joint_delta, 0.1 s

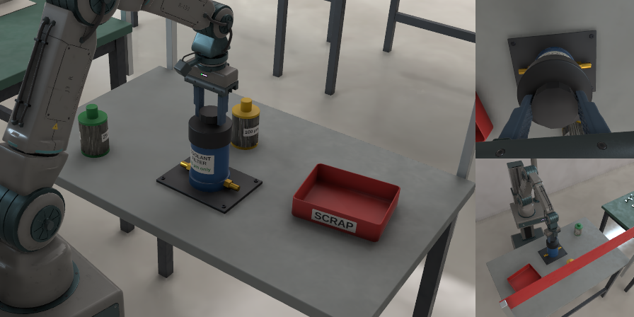R joints -12 23 -5 97 2 60 -4, 558 76 184, 1 0 -100, -18 98 0, 50. Torso joints 462. Camera -358 -928 959, 59 59 -55, 72 -69 4

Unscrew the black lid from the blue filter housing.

R543503559495470504236490
